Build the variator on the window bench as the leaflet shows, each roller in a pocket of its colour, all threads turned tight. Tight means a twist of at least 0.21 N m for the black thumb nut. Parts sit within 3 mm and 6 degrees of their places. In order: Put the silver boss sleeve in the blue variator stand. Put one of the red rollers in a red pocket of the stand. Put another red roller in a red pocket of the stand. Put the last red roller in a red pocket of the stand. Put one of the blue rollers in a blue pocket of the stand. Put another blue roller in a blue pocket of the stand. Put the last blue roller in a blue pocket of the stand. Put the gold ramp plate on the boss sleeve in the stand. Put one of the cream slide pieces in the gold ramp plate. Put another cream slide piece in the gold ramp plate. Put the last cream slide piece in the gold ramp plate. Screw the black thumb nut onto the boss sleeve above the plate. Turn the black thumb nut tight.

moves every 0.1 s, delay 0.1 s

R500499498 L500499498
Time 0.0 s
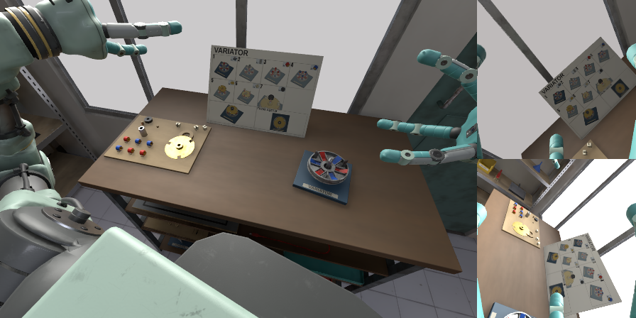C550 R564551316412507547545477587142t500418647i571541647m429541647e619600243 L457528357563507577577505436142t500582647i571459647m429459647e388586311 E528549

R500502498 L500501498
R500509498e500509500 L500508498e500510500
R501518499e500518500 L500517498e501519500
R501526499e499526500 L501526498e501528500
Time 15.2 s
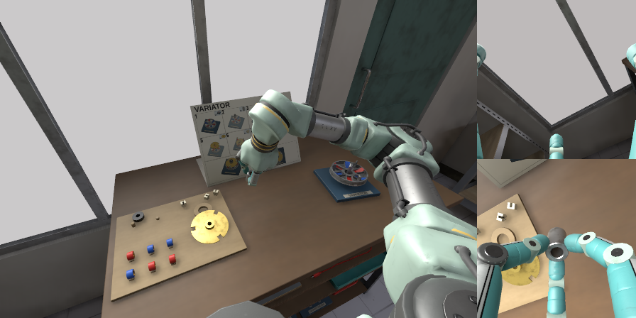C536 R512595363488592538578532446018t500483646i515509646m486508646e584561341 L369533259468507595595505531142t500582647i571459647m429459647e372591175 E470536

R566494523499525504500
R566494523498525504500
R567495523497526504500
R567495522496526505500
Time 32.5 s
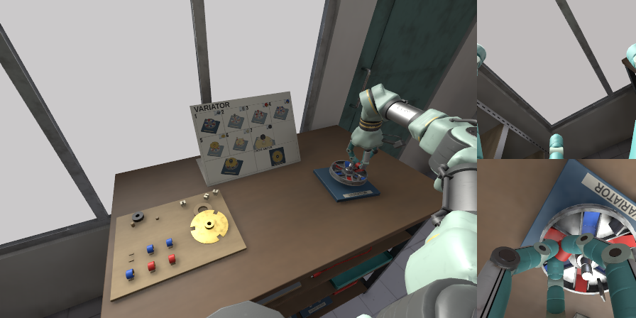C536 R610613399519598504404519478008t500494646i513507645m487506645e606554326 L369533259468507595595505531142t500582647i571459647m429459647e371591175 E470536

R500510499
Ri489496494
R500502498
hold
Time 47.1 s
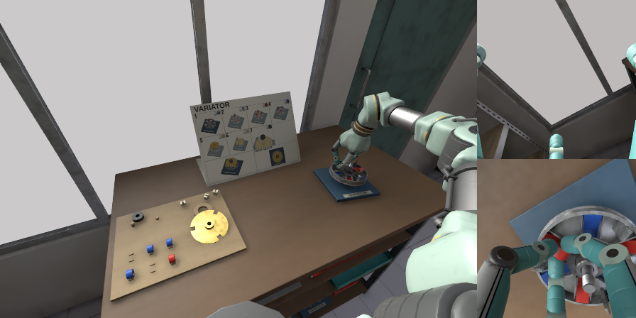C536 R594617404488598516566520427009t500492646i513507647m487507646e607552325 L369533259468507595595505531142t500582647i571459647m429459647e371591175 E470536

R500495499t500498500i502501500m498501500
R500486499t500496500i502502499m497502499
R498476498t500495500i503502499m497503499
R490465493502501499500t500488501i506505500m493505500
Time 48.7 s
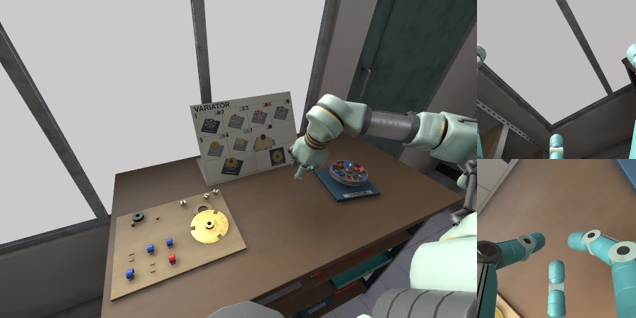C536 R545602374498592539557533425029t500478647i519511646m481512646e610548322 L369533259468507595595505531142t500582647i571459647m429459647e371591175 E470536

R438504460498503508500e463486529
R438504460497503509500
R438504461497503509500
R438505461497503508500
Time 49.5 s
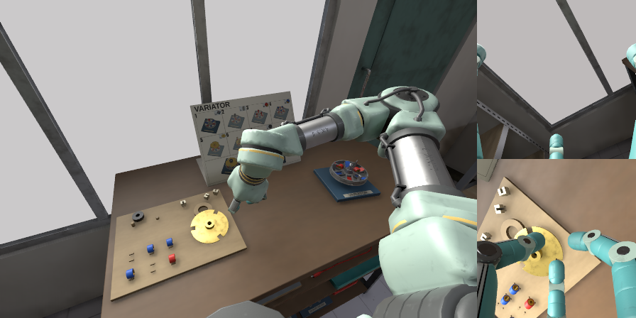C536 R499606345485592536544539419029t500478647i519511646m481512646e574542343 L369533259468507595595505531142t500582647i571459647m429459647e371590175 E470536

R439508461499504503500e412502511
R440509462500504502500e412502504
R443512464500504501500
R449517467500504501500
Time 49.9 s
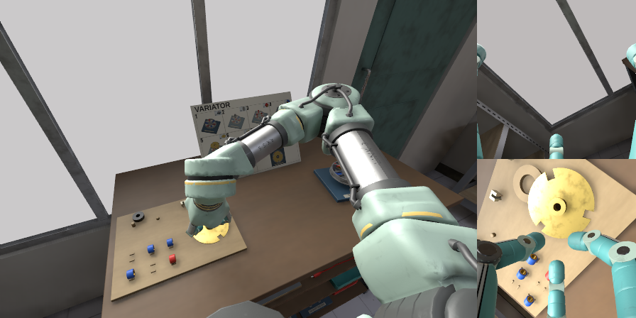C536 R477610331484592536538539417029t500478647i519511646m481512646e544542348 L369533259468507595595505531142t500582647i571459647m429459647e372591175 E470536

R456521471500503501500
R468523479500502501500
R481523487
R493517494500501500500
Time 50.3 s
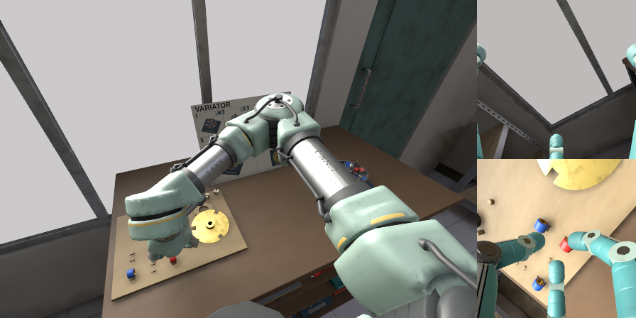C536 R460617321485592537535540415029t500478647i519511646m481512646e520547345 L369533259468507595595505531142t500582647i571459647m429459647e372591175 E470536

hold
R501501499
hold
hold
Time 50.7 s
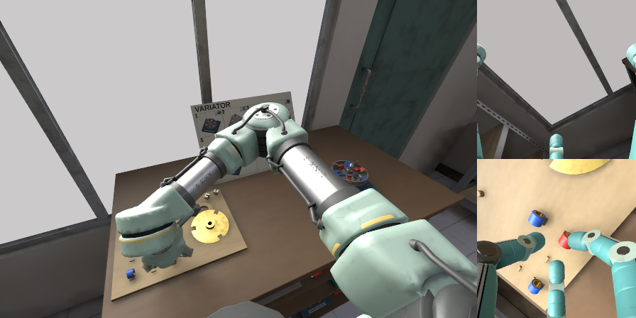C536 R458621319486592537534540415029t500478647i519511646m481512646e516551344 L369533259468507595595505531142t500582647i571459647m429459647e372590175 E470536

hold
hold
R502499501
R503499501
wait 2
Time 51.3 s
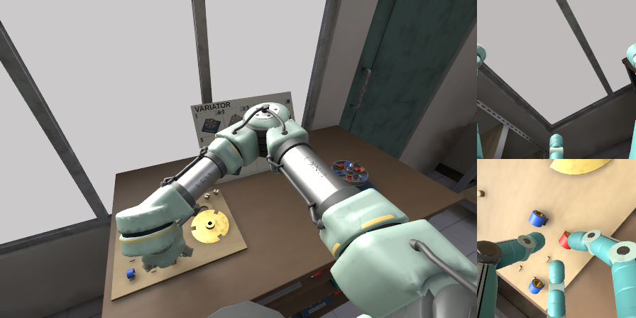C536 R457621320486592537534540415029t500478647i519511646m481512646e516551344 L369533259468507595595505531142t500582647i571459647m429459647e372591175 E470536

hold
R501506500500499500500
R500513500
R500518500500498501500
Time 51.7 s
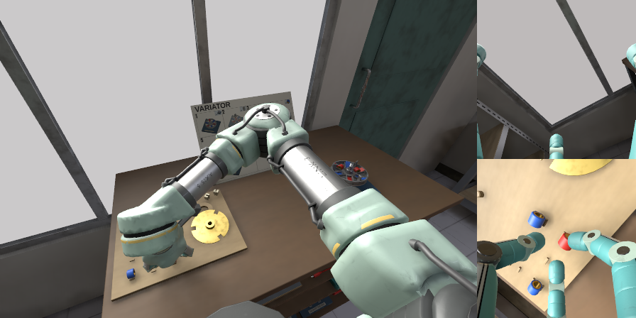C536 R458623320485592537534540415029t500478647i519511646m481512646e516551344 L369533259468507595595505531142t500582647i571459647m429459647e372591175 E470536

R500517500
R501511500
hold
hold
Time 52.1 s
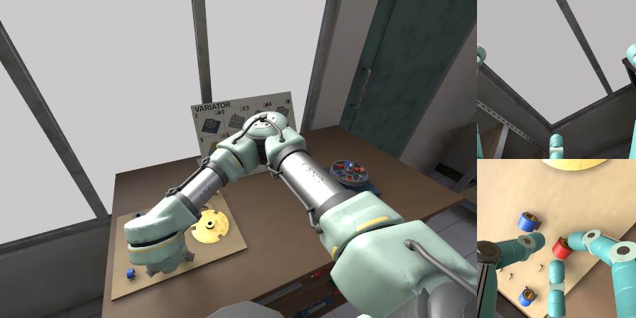C536 R457628320484592537535540415029t500478647i519511646m481512646e516556344 L369533259468507595595505531142t500582647i571459647m429459647e372591175 E470536

hold
Rt500504500i497498500m503498500
Rt500505500i496498500
Rt500505500m504498500
Rt500505500i496498500m504498500
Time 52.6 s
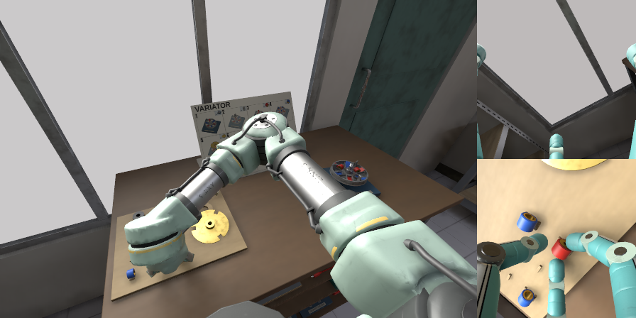C536 R457628320484592537535540415024t500481647i517510646m482510646e516556344 L369533259468507595595505531142t500582647i571459647m429459647e372591175 E470536

Rt500505500i496498500m504498500
Rt500505500i496498500m504497500
Rt500505500i500500499m500499500
Rt500505500i500500499m499500500
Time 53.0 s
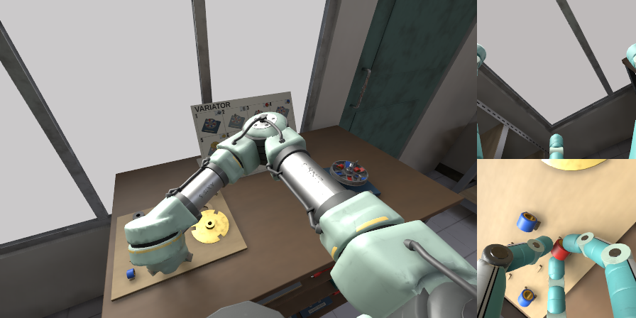C536 R457628320484592537535540415014t500488647i514508647m486508647e516556344 L369533259468507595595505531142t500582647i571459647m429459647e372591175 E470536

Rt500505500
Rt500505500
Rt500502499i497498499m505498498
Rt500504497i492496497m509496496
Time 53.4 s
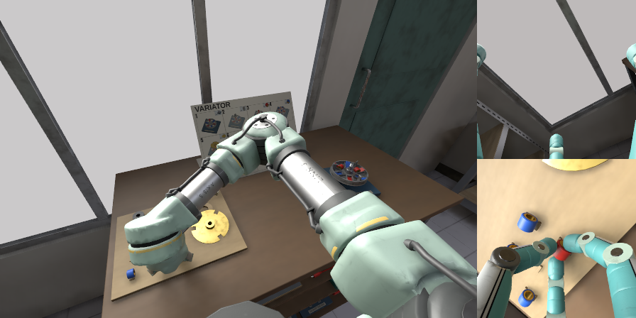C536 R457628320484592537535540415012t500492647i515508646m485508647e516556344 L369533259468507595595505531142t500582647i571459647m429459647e372591175 E470536

Rt500507495i488494494m512493494
Rt500506496i491496496m509495496
R501497499t500504498i493497497m507497497
R502488499t500504498
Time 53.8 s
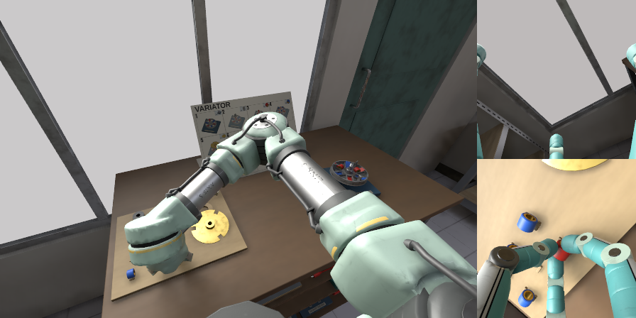C536 R457628320484592537535540415009t500493646i513507646m487507646e516556344 L369533259468507595595505531142t500582647i571459647m429459647e372591175 E470536

R503476500500501500500
R509463504499506503500
R518456508498512505500
R531459513496520509500
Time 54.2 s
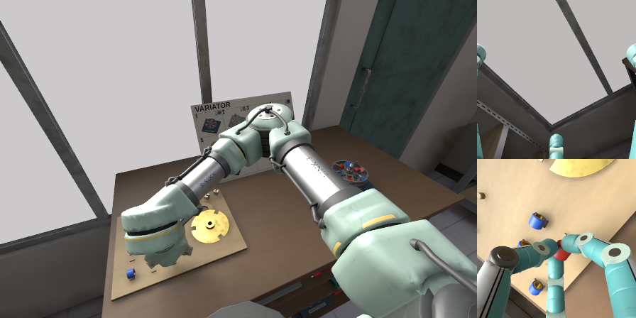C536 R459620321484592537531540414009t500493646i513507646m487507646e518551345 L369533259468507595595505531142t500582647i571459647m429459647e372591175 E470536

R540466518495527511500
R545476521493531513500
R547482522493533514500
R547488521493533513500
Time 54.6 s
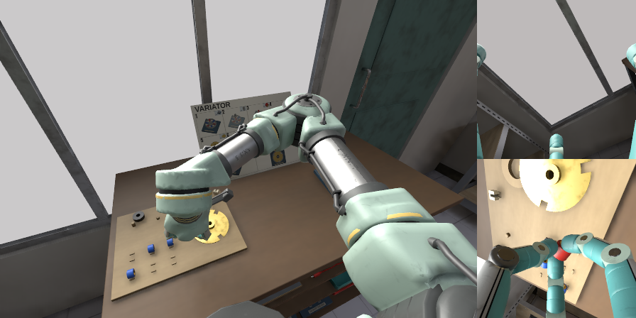C536 R472608327483592536496536407009t500493646i513507646m487507646e535547348 L369533259468507595595505531142t500582647i571459647m429459647e372591175 E470536

R547490521493533513500
R546492521494533512500
R547493522494534512500
R547493522494534511500
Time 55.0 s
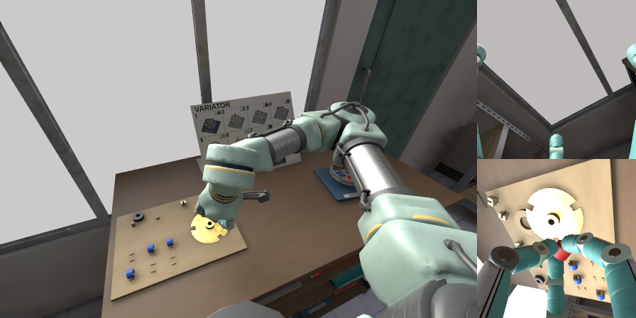C536 R487605334483592535458525413009t500493646i513507646m487507646e558551348 L369533259468507595595505531142t500582647i571459647m429459647e372591175 E470536

R548493522494534510500e557506484
R548494521495534510500
R547494521496534509500i493497496m508498497
R547494521497534509500
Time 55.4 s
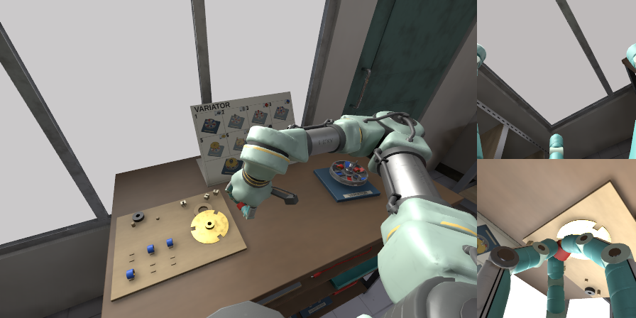C536 R506603343486593535419509442009t500493646i513507646m487507646e579554343 L369533259468507595595505531142t500582647i571459647m429459647e372591175 E470536

R547494522497535509500
R547495522497535509500
R547495521498535508500
R547495521498535508500
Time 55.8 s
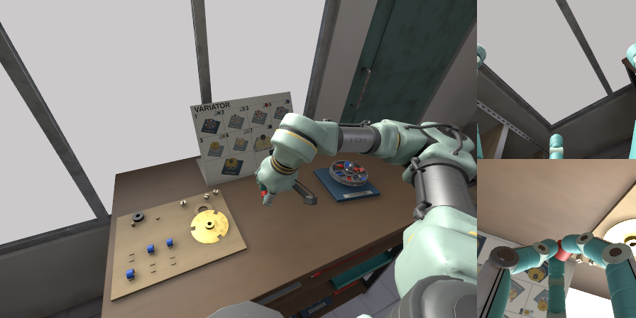C536 R522602351491593536402497481009t500493646i514507646m487507646e595556334 L369533259468507595595505531142t500582647i571459647m429459647e372591175 E470536

R547495521499535508500
R547496521498535509500
R547496521498535509500
R547496522496535510500
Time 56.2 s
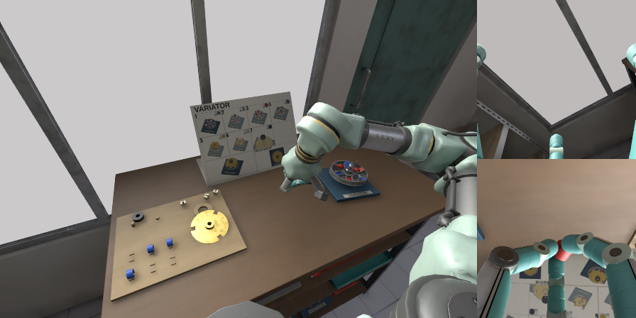C536 R539600359497593536404487525009t500493646i514507646m487507646e608557325 L369533259468507595595505531142t500582647i571459647m429459647e372591175 E470536

R546496522496534510500
R545496521494534509500
R545497521493534509500
R545497521491533509500t501503498i492498496
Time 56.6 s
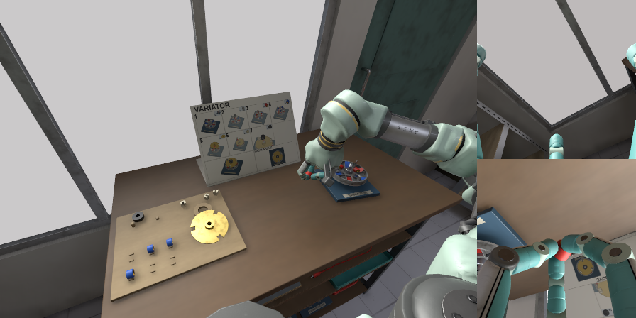C536 R556599368500595531426480564009t500493646i514507646m487507646e615556316 L369533259468507595595505531142t500582647i571459647m429459647e371591175 E470536

R545498521490533509500
R543498520488533508500
R542498520487533507500t501503499i492497497m508497496
R541499520486532506500t501502499
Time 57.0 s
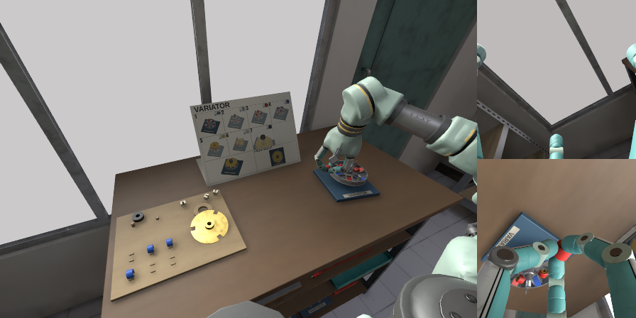C536 R572599375500599517461484591009t500493645i513507645m487507646e618556313 L369533259468507595595505531142t500582647i571459647m429459647e371591175 E470536

R541500520485531505500t501502499
R541502520484531503500
R541505520483531502500t501503498i491497496e477497526 Le500500499
R538511519484530500500t501504498i490497495m509496495
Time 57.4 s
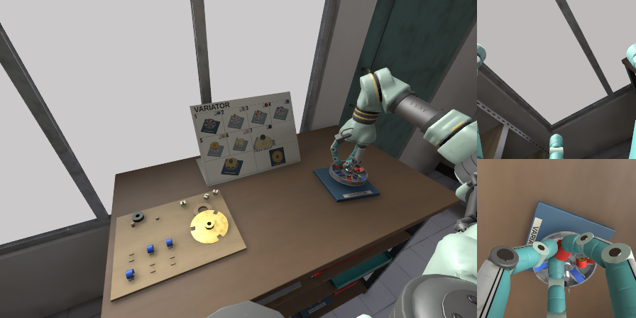C536 R585600381497600500495499600009t500493646i514507646m487507646e614556318 L369533259468507595595505531142t500582647i571459647m429459647e371591175 E470536

R534515516486527499500t501505498i489496495m510496495
R524520510490518499500t501505497m511496494
R513521504495510499500t501505498
R505515500t501505498
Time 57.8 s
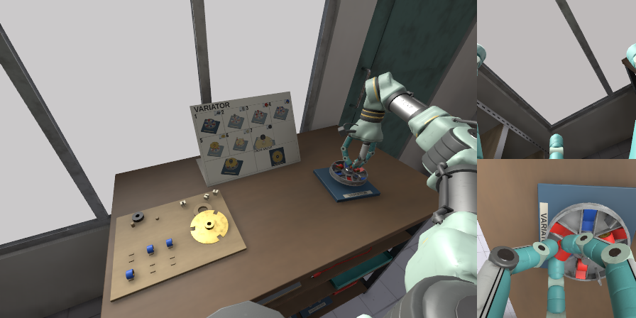C536 R597605387494598483528518594008t500493645i513507646m487507646e604556327 L369533259468507595595505531142t500582647i571459647m429459647e371591175 E470536

Rt501502499i492498496m507498497
Rt501502499
Rt501502499
Rt501502499
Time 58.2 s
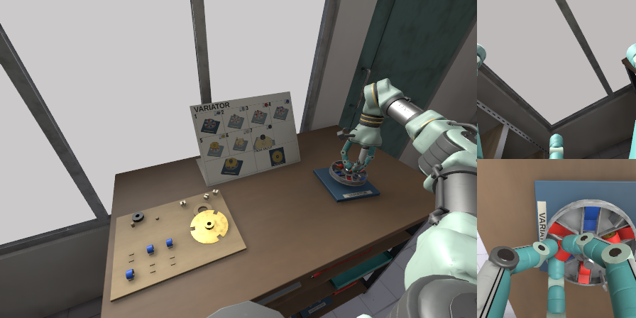C536 R598609387494598482531519593009t500493646i513507646m487507646e604557328 L369533259468507595595505531142t500582647i571459647m429459647e371591175 E470536

Rt501502499
Rt501502499
R499498498t501502499
Rt501502499
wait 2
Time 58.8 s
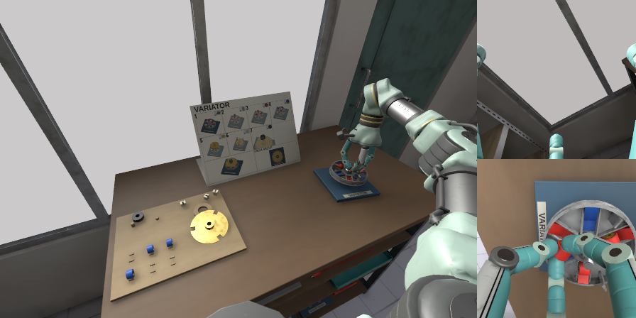C536 R598609387494598482530519593009t500493646i513507645m487507646e604557328 L369533259468507595595505531142t500582647i571459647m429459647e371591175 E470536

R499505499500499500500
R499511499
R498515499499499500500
R499515499
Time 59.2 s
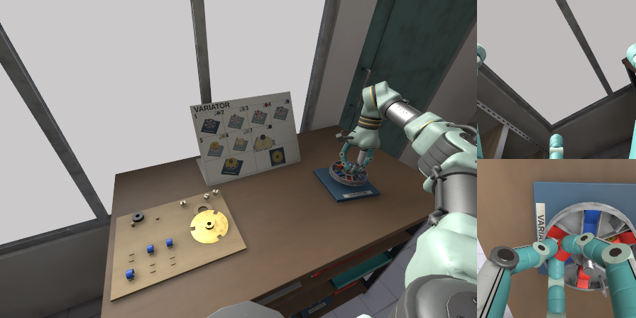C536 R597612387494598482530519594009t500493646i513507645m487507646e604558328 L369533259468507595595505531142t500582647i571459647m429459647e371591175 E470536

R499513498500499500500
R500510498
R500505498i491497496
Rt501502499
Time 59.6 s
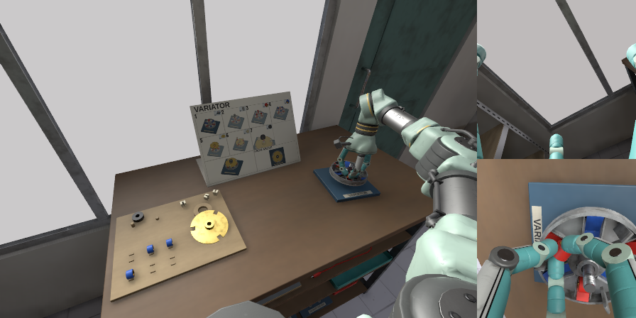C536 R597617387494598481529520594009t500493646i513507645m487507646e604560328 L369533259468507595595505531142t500582647i571459647m429459647e371591175 E470536

Rt501502499
Rm508498496
hold
Rt501502499i494498497m506498497
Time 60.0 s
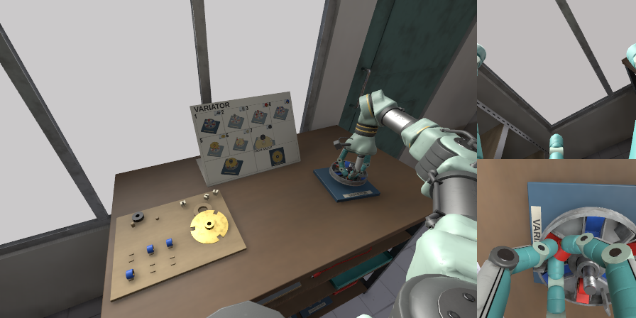C536 R597617387494598482529519594009t500493646i513507645m486507646e604561328 L369533259468507595595505531142t500582647i571459647m429459647e371591175 E470536

Rt500501499i498499499m502499499
Rt500499500i501500500m499500500
R500497499t500498500i502501500m498501500
R500495499t500496500i503502500m497502500
R500487499t500495500i503502500m497503500
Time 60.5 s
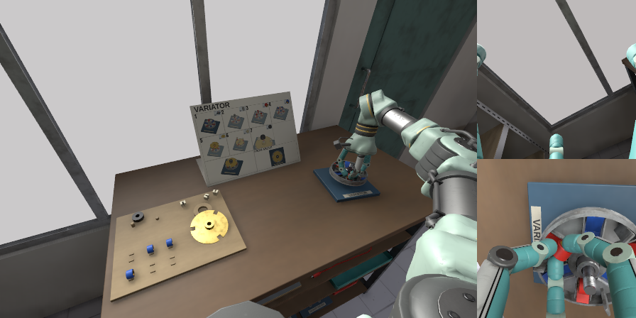C536 R597617387494598482529519594011t500492646i514507646m485507646e604560328 L369533259468507595595505531142t500582647i571459647m429459647e371591175 E470536

R498478498500499500500t500488500i506504500m495504500
R492468495503495500500t500489501i504503501m497502501
R484463492506489501500i502502501
R473469487511481501500
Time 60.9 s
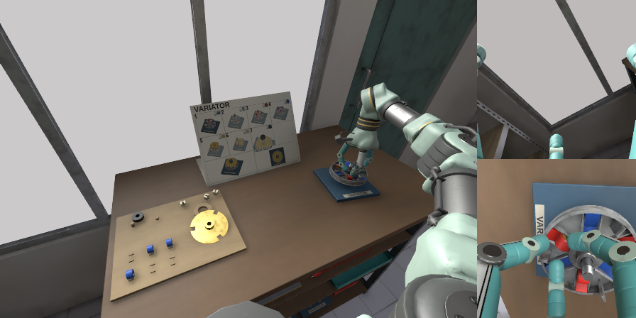C536 R596611387494598482527519594026t500481646i520511646m481511646e604558327 L369533259468507595595505531142t500582647i571459647m429459647e371591175 E470536

R463478483515475501500
R456488480517471499500
R454492479517469498500
R453496479516468497500
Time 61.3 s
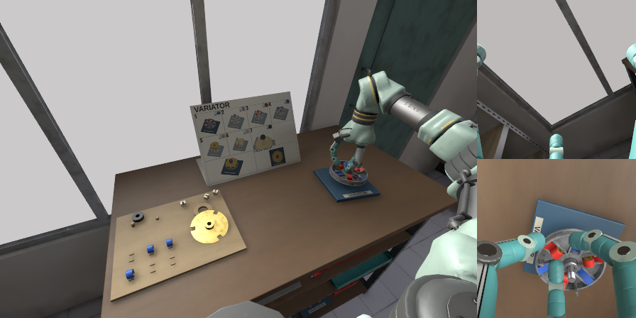C536 R585602383497600498500502600029t500478647i520511647m480511647e612556320 L369533259468507595595505531142t500582647i571459647m429459647e371591175 E470536

R454498480516468496500
R454499480515468495500
R453499479514468494500
R452499479512467493500
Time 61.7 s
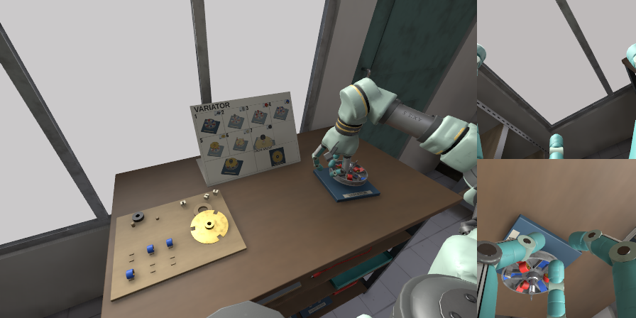C536 R568602376500598518461484590029t500478647i520511647m480511647e616556316 L369533259468507595595505531142t500582647i571459647m429459647e371591175 E470536

R451500479511467492500
R450500479509466492500
R450501479508466492500
R450501479506466491500e477502525
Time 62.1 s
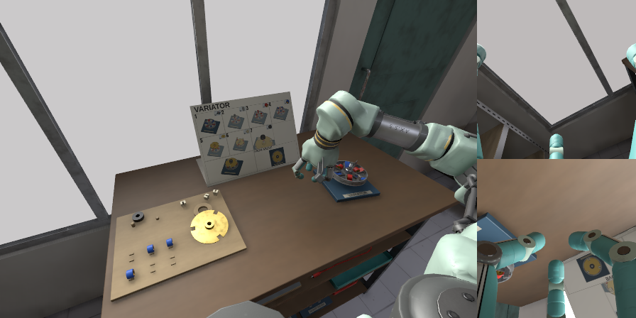C536 R551602369499595531426478564029t500478647i520511647m480511647e613557319 L369533259468507595595505531142t500582647i571459647m429459647e371591175 E470536

R450501479505466491500e471501527
R449501479504466491500e467500529
R449502479503466492500
R449503479503466492500
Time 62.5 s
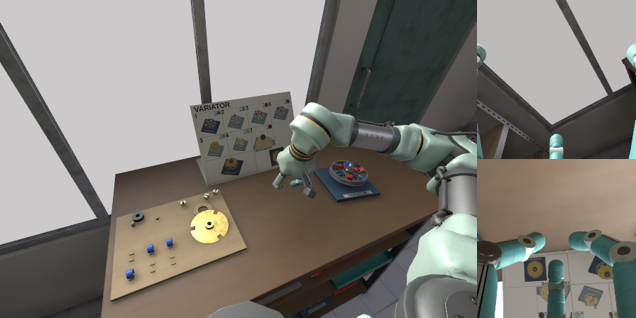C536 R535602363495593537406484530029t500478647i520511647m480511647e604558328 L369533259468507595595505531142t500582647i571459647m429459647e371591175 E470536

R450502479503465492500
R449503479503465492500
R449503479503465492500
R449503479503466491500
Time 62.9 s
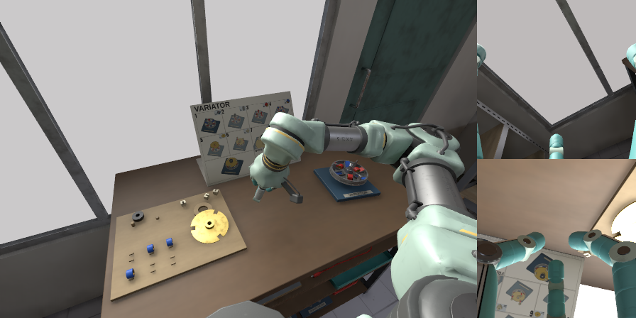C536 R514603355488592537402495482029t500478647i520511647m480511647e590558338 L369533259468507595595505531142t500582647i571459647m429459647e371590175 E470536

R450503479504466491500
R450503480505466491500
R449504480506466491500e446491515
R449504479506466490500
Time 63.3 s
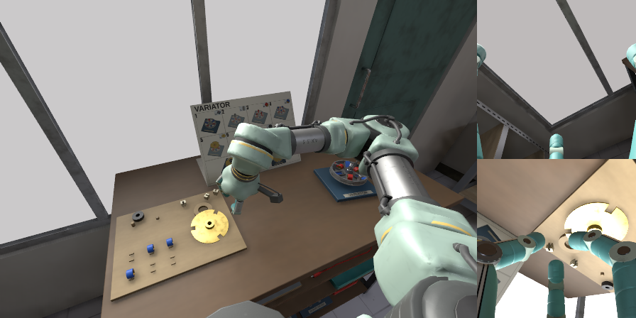C536 R495605347484592535419507442029t500478647i520511647m480511647e572557345 L369533259468507595595505531142t500582647i571459647m429459647e372590175 E470536

R450505479507467489500
R451505479507467488500
R450506480508468488500
R450506480508468487500
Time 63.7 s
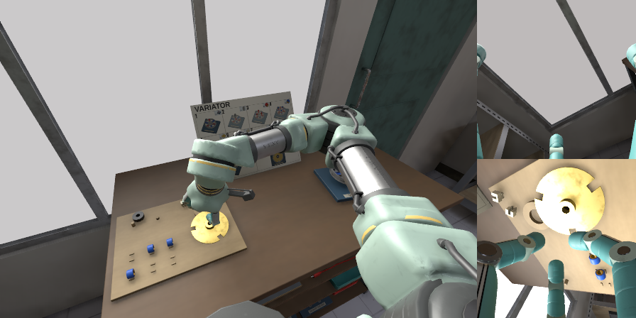C536 R476607340482592535451523416029t500478647i520511647m480511647e551553349 L369533259468507595595505531142t500582647i571459647m429459647e372591175 E470536

R451507480508468487500
R452508480508468486500
R452511480508469486500
R455516481507471486500
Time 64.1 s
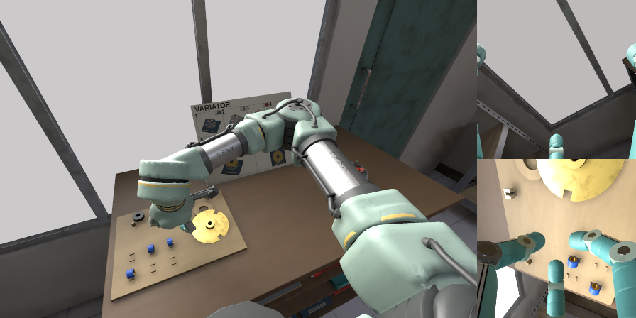C536 R458610333483591537493537407029t500478647i520511647m480511647e528549347 L369533259468507595595505531142t500582647i571459647m429459647e372590175 E470536

R460520483506474488500
R472522488504481492500
R484521493503489495500
R494514497501495498500
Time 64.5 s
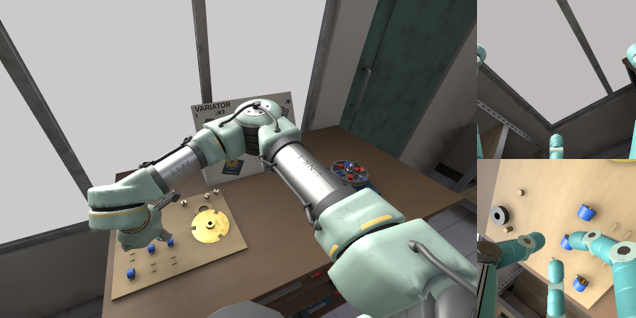C536 R443617327485591539529542414029t500478647i520511647m480511647e510548342 L369533259468507595595505531142t500582647i571459647m429459647e372590175 E470536

hold
hold
hold
hold
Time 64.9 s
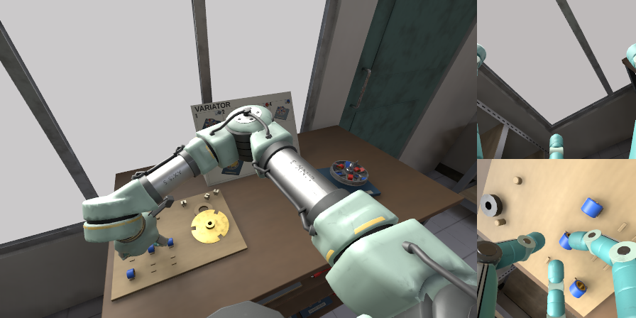C536 R441621326485591539534542416029t500478647i520511647m480511647e507551340 L370533259468507595595505531142t500582647i571459647m429459647e372590175 E470536

hold
hold
R503499500
hold
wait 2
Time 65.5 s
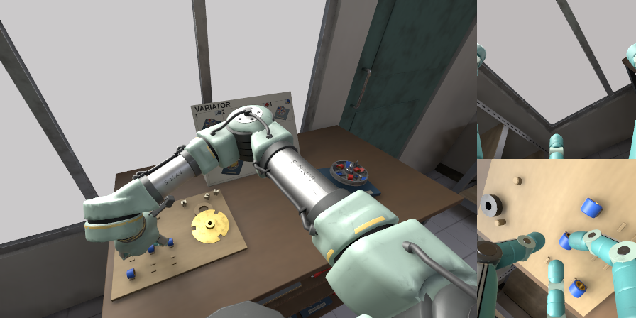C536 R441621326485591539534542416029t500478647i520511647m480511647e508551341 L369533259468507595595505531142t500582647i571459647m429459647e372590175 E470536

hold
R501505500
R500512500500499501500
R500518500
R500517500
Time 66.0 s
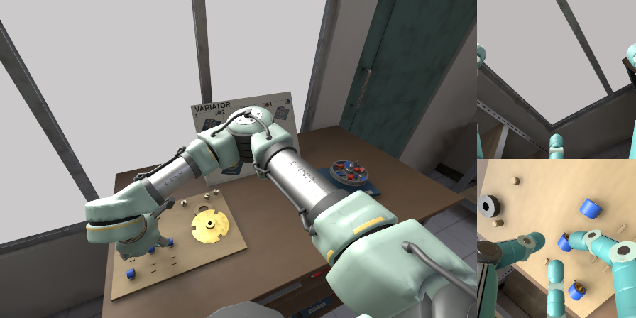C536 R441623326484591539534542416029t500478647i520511647m480511647e507552341 L369533259468507595595505531142t500582647i571459647m429459647e372590175 E470536

R501511500500499500500
hold
hold
hold
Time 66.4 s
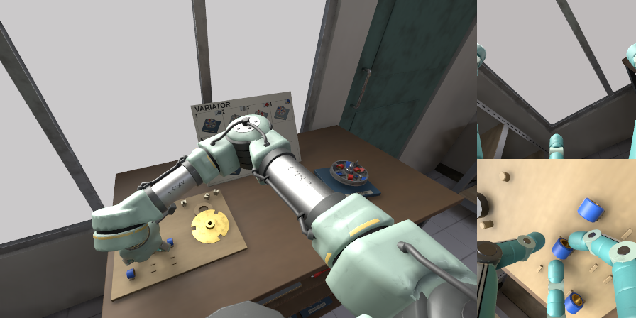C536 R441628326484591539535542416029t500478647i520511647m480511647e507556341 L369533259468507595595505531142t500582647i571459647m429459647e372590175 E470536

Rt500504500i496498500m505498500
Rt500505500
Rt500505500i496497500m506497500
Rt500505500i496497500m505497499
Rt500505500i496497500m505497499
